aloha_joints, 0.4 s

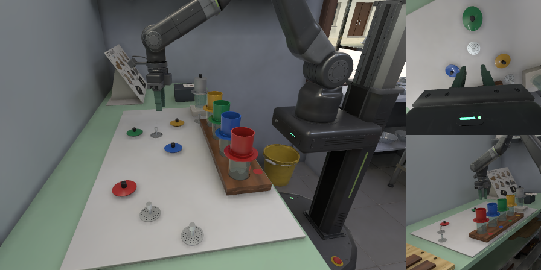R joints -1 49 70 0 61 15, 643 -59 133, -1 1 -100, -25 -97 0, 34. Torso joints 481. Base. Camera 620 716 409, -15 -87 -46, -99 16 1
[-0.009, 0.861, 1.227, 0.006, 1.057, 0.262, 0.31, 0.481, 0.000, 0.000, 0.000]

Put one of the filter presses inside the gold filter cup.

[0.006, 0.980, 1.161, -0.003, 0.995, 0.260, 0.31, 0.481, 0.000, 0.000, 0.000]
